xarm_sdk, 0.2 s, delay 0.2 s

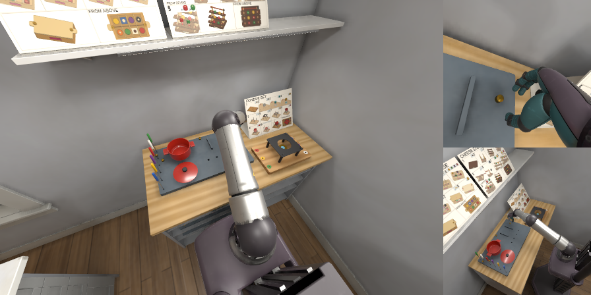R 715 -276 90, -3 1 -100, 93 -37 -3, 43, tips 15 18 124, 24 76 125, 7 76 125, -10 40 66, -21 40 59. Base. Camera 15 122 832, 60 -26 -76, -39 -92 0
arm.set_servo_cartesian([715.0, -275.9, 90.3, -178.2, 0.1, 68.0])
arm.set_gripper_position(381)
arm.move_thumb(14.8, 18.0, 124.0)
arm.move_index(23.6, 76.1, 124.9)
arm.move_middle(6.8, 76.1, 124.8)
arm.move_ring(-9.9, 40.4, 66.0)
arm.move_little(-21.1, 39.5, 59.2)
base.move(0.0, 0.0, 0.0)

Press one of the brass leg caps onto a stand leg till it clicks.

arm.set_servo_cartesian([728.7, -264.7, 66.1, -180.0, 0.1, 66.9])
arm.set_gripper_position(382)
arm.move_thumb(14.8, 17.8, 124.0)
arm.move_index(23.6, 75.9, 124.8)
arm.move_ring(-9.9, 40.4, 66.2)
arm.move_little(-20.9, 39.6, 59.2)
base.move(0.0, 0.1, 0.0)
